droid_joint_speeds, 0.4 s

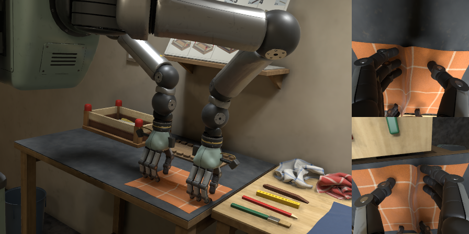R joints 89 43 -123 106 -58 -10 -36, 450 -244 19, -1 0 -100, -99 -12 1, 53, tips 0 -38 145, 23 27 147, 0 32 147, -23 32 147. L joints 86 -3 -120 87 -60 -2 7, 430 -57 18, -2 0 -100, 99 11 -2, 50, tips 0 43 145, 23 -30 147, 0 -25 146, -23 -24 146. Torso joints 793. Base. Camera -344 -850 480, 71 67 -24, 70 -71 9

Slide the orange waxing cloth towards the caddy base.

[0.00, 0.00, 0.00, 0.01, -0.01, 0.00, 0.01, 0.76, 0.000, 0.007, -0.001, 0.000, -0.013, -0.001, 0.000, -0.010, -0.001, 0.000, -0.009, -0.001, -0.01, -0.01, 0.00, -0.01, 0.00, 0.00, 0.00, 0.65, 0.000, 0.000, 0.000, 0.000, -0.012, 0.000, 0.000, 0.010, 0.000, 0.000, 0.013, 0.000, 0.000, 0.000, 0.000, 0.000]
